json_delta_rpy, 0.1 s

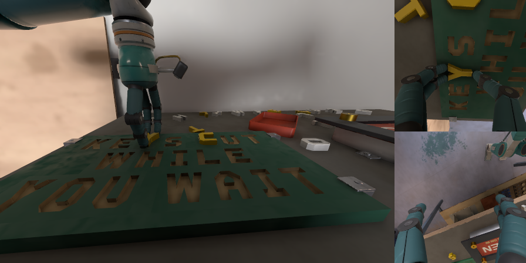R 287 -495 155, 0 -1 -100, 0 100 -1, 126, tips 0 -75 146, 12 74 147, -12 74 147. L 385 210 38, 0 0 -100, -91 -40 0, 48, tips 0 33 146, 12 -33 147, -12 -32 147. Base. Camera 184 31 132, 88 32 -34, 34 -94 0

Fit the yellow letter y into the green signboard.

{"left": {"position": {"x": 0.8, "y": 0.3, "z": 2.6}, "grip": 0.42}}
